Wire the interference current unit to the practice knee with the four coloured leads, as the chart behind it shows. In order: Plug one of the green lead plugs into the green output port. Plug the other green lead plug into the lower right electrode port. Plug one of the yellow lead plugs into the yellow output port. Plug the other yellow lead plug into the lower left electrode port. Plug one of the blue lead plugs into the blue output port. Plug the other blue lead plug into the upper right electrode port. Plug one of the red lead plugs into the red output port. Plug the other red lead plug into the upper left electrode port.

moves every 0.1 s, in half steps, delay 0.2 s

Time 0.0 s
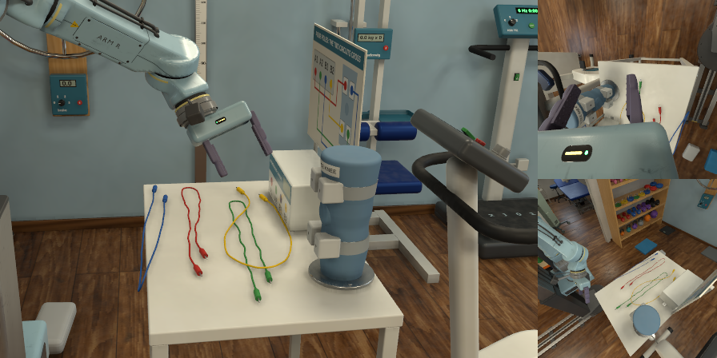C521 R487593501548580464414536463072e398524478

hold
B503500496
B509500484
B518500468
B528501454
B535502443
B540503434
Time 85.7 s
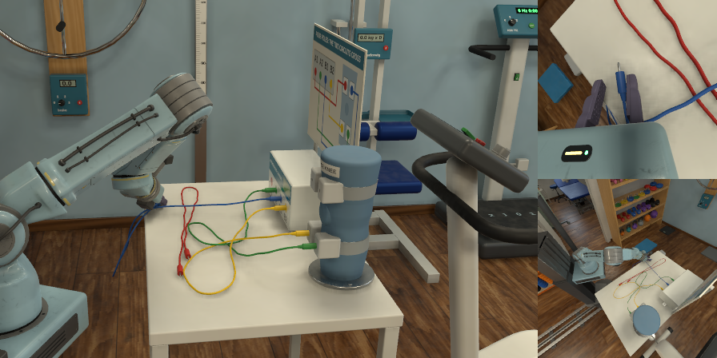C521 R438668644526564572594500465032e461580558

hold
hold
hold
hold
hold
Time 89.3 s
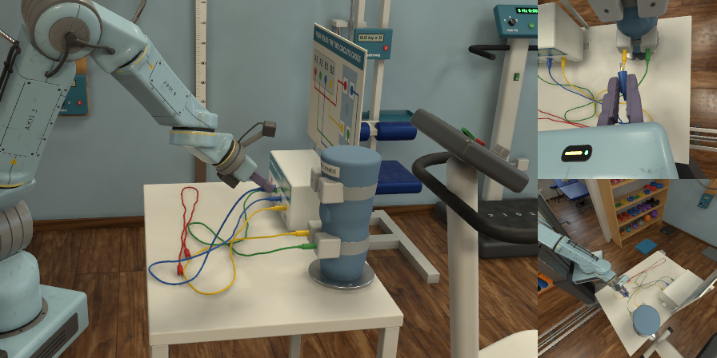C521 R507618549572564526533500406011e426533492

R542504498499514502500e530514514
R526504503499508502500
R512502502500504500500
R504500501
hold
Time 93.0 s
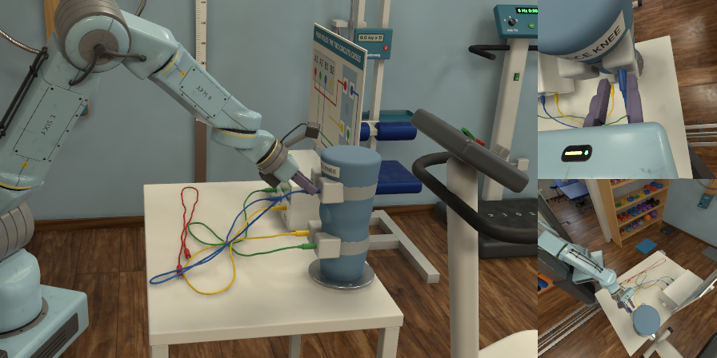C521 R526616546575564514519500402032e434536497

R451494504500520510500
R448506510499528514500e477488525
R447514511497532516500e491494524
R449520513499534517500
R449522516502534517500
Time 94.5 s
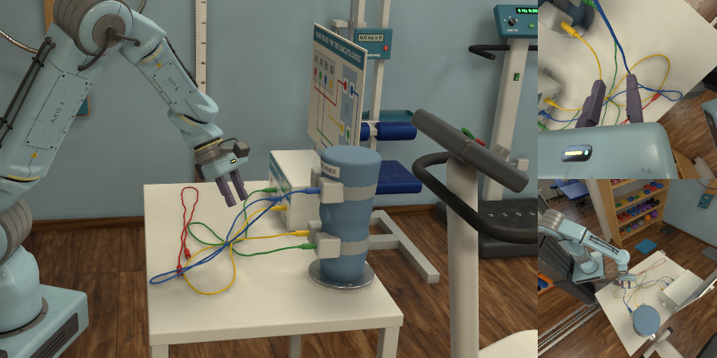C521 R486630554543586472444500417032e433535514

R445540517492534494500
R445540517491534492500e530532552
R444542519491534492500e533536555
R444542519489532494500e530538558
R446542516489532494500
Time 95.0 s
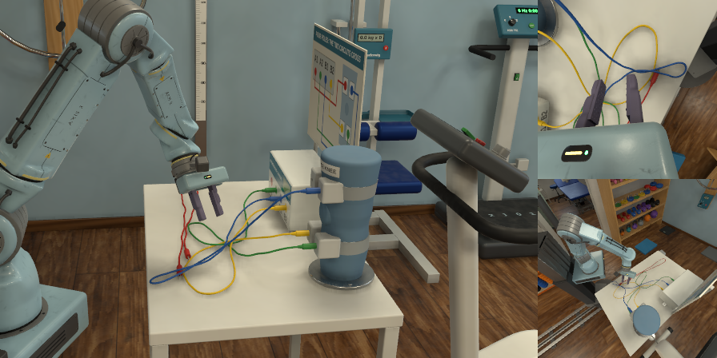C521 R469642560535580451419500442032e441543531

R447542514489534494500
R457544509490534497500
R470546499488532498500
R485540493491526498500
R493530492496518499500
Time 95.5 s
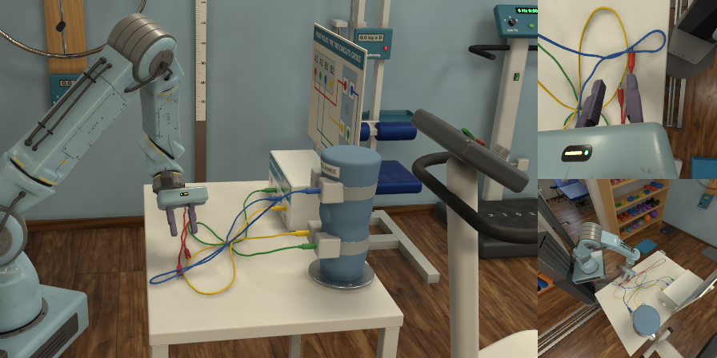C521 R457653563522574436406500467032e447552543

R499518494497510500500
R501508496
hold
hold
hold
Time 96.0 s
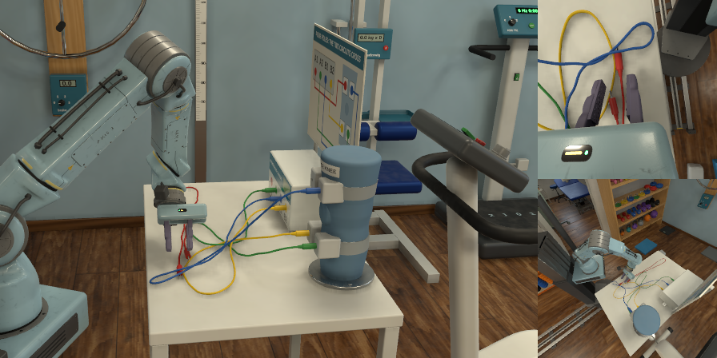C521 R455660562513570430402500482032e451559548

hold
R505506491500502500485
R509512479e514506486
R511518468e519510482
R510522465
R506522474
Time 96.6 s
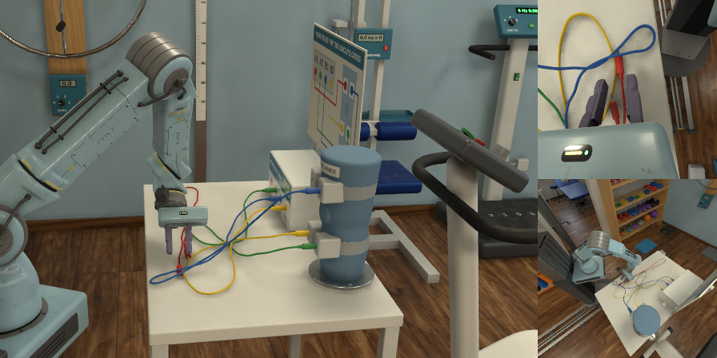C521 R456661559512570430402500482023e453560546

R497516485
R486508492
R481504495
R483506499
R488508498
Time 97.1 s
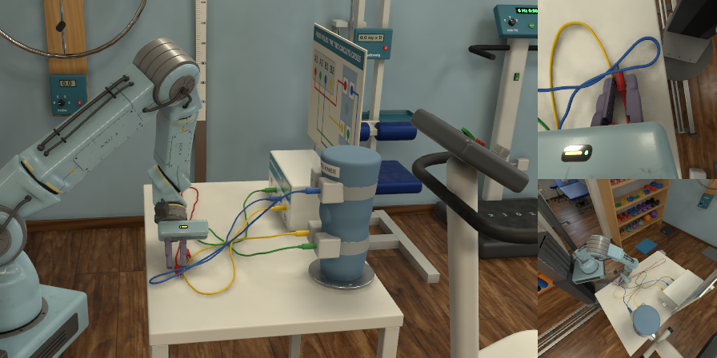C521 R456666553512570430402500482017e456562544

R496508499500502500500
R499508502
hold
R500504500500500500483
hold
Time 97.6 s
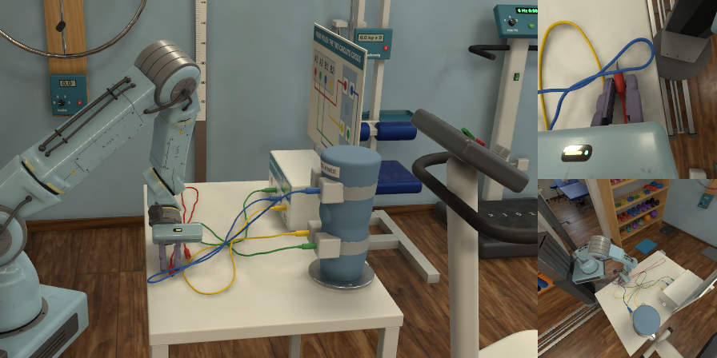C521 R453667553512570430401500483017e456563545

hold
hold
hold
hold
hold
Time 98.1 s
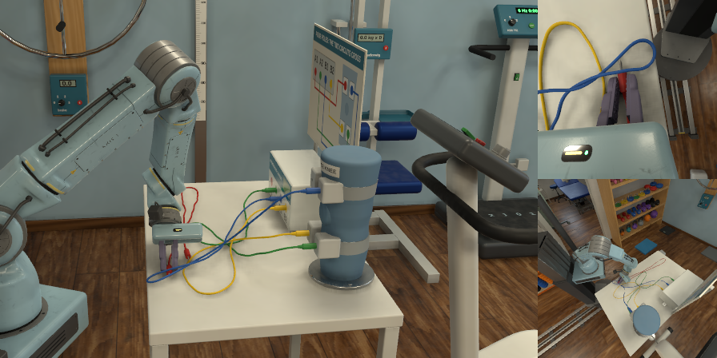C521 R453667553512570430401500483011e456563546

hold
R500500500500500500500
hold
hold
hold
R500500500500500500521
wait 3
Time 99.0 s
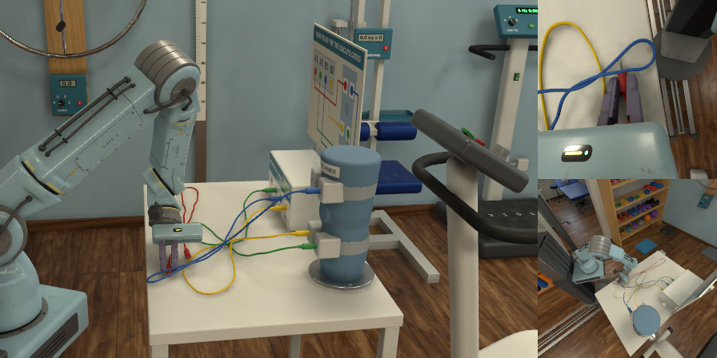C521 R453667553512570430401500483014e456563546

hold
hold
R497500500
hold
R496500499502498501500
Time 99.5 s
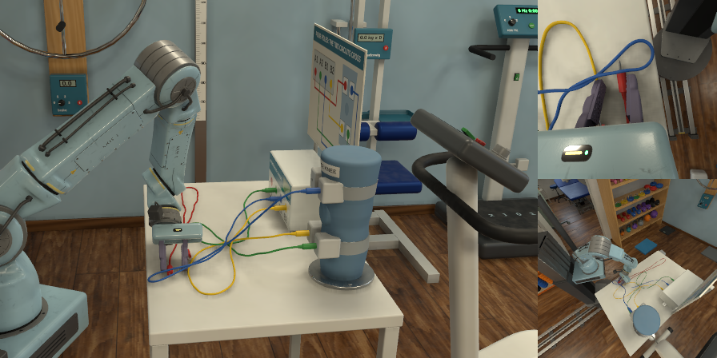C521 R453667553512570430401500483032e456563546

hold
hold
hold
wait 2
R502500501507498501500
R500498503514496501500
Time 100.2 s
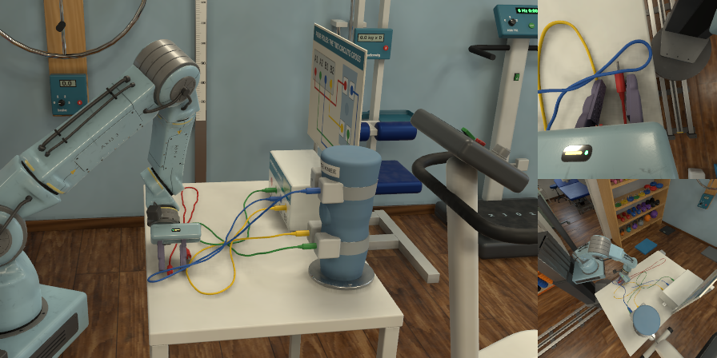C521 R453667553512570430402500482032e456563545

R497496503522494505500
R497496503528492507500
R499494504531490507500
R499494504531490507485
R498494506531490509500
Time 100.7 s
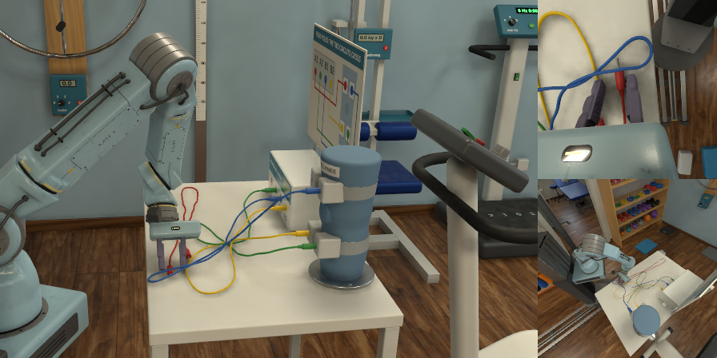C521 R452667553513582445403500477032e455556535

R497494503531490509500e499480435
R497492503531490509500
R499492502529492508500
R498498499524494509500
R498504496518494507500
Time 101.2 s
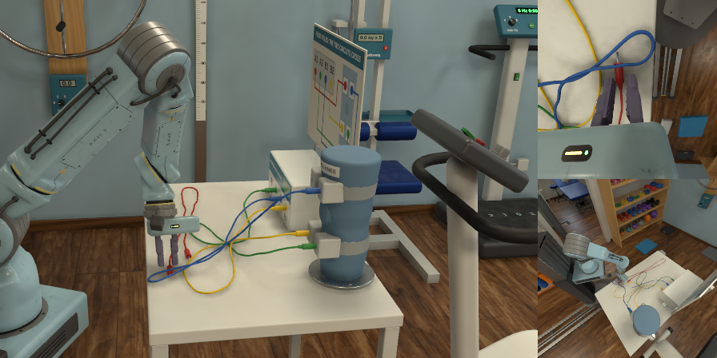C521 R452665555510595469405500468017e454552522

R495508493510496503500
R491508492
R488506493
R489502494
R494502495
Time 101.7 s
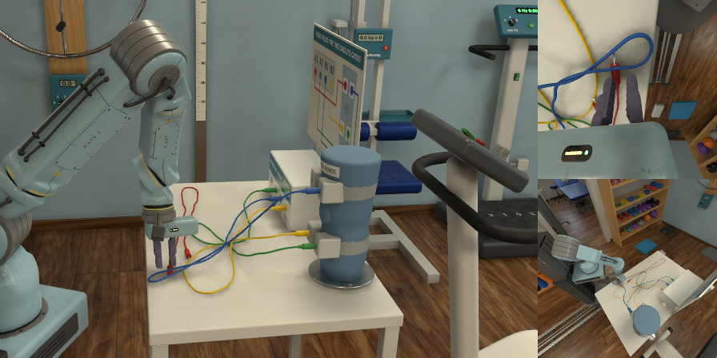C521 R451666554507598483407501464017e453550514

hold
hold
R500502497499500502483
hold
hold
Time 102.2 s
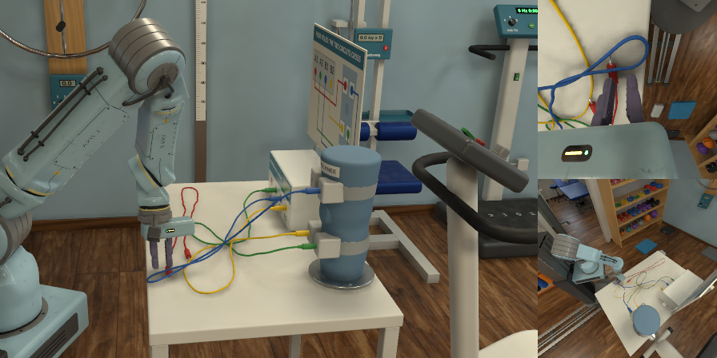C521 R449666553507598483407501464017e453550514

hold
hold
hold
R502500501500500500532
hold
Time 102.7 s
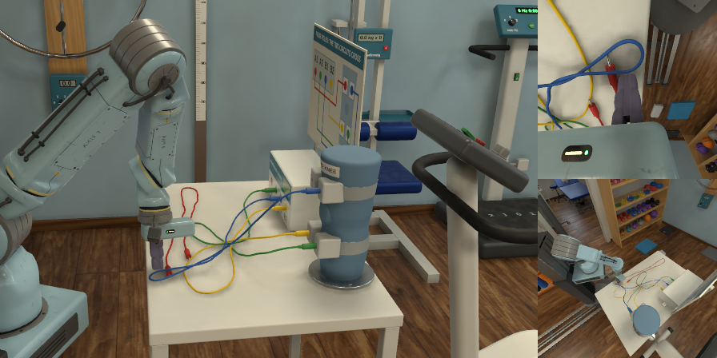C521 R449666553507598483407500464000e453550513

R500500500
hold
hold
hold
hold
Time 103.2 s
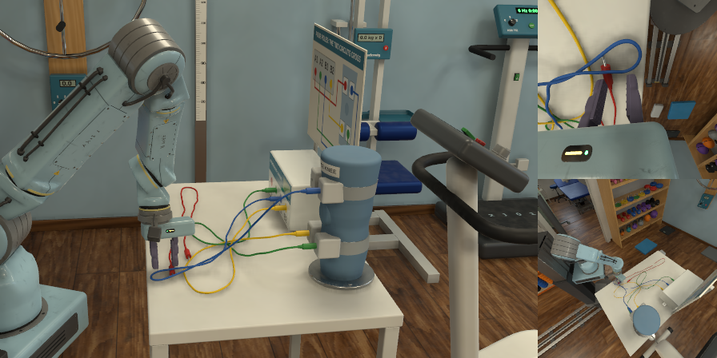C521 R449666553507598483407500464032e453550513

R498500499
R496498499
R496498499
hold
hold
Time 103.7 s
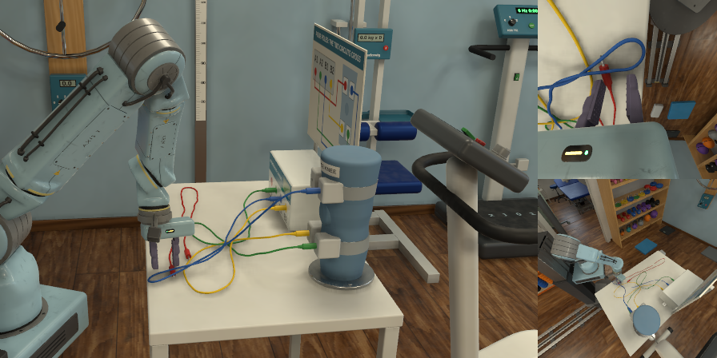C521 R449666553507598483407500464032e453550513

hold
hold
R500498497494502498500
R500494497488502496500
R500490497481502492500
R499488494473504492488e495502545
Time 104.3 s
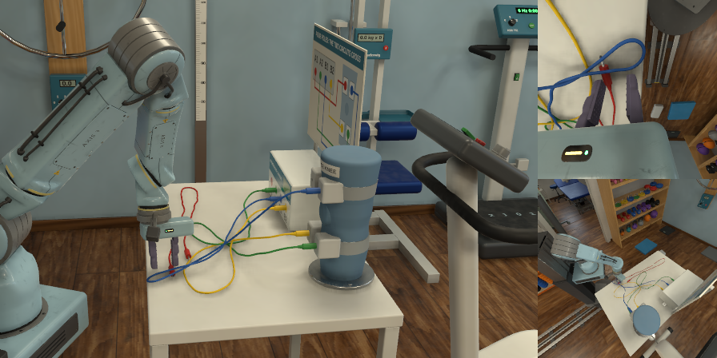C521 R449665552507598481406500465032e452549514

R499488494469506491500e497506552
R502490494468506489500e496508556
R504494498468504489500e498516563
R509500502468504489500
R512504504468504489500
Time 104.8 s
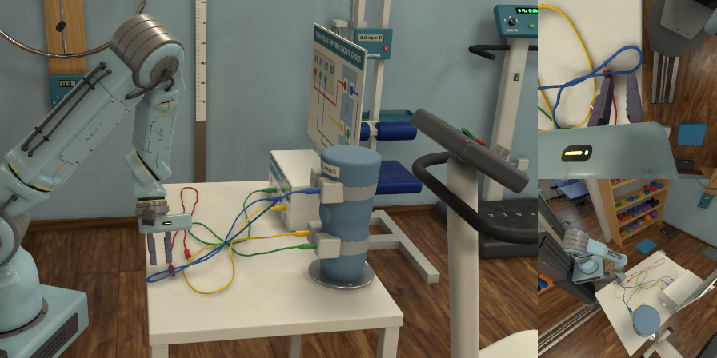C521 R449662551515588455405500469020e451551530

R512508507468504489500
R512508507468504489500
R513510506468504492500
R512514502475504493500
R508518499484502495500e512536533
